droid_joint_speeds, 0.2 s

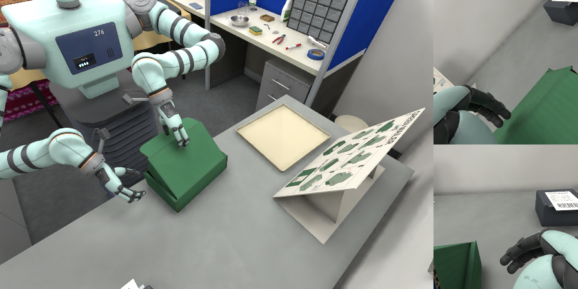R joints 32 47 -30 119 52 -75 118, 519 -141 924, 21 68 -70, 91 -40 -13, 50, tips 13 8 105, 18 71 105, 3 70 105. L joints 81 33 -62 106 86 -119 122, 500 8 989, -2 1 -100, -100 -1 2, 54, tips 12 -6 104, 18 -73 105, 3 -73 105. Torso joints 247. Base. Camera 900 -232 1484, -45 48 -75, 71 71 3

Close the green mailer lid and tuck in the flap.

[0.72, 0.16, -0.32, -0.74, 1.36, 0.02, -1.13, 0.38, 0.000, 0.000, 0.000, 0.000, 0.000, 0.000, 0.000, 0.000, 0.000, 0.00, 0.00, 0.00, 0.00, 0.00, 0.00, 0.01, 0.33, 0.000, 0.000, 0.000, 0.000, 0.000, 0.000, 0.000, 0.000, 0.000, 0.000, 0.000, 0.000, 0.00]
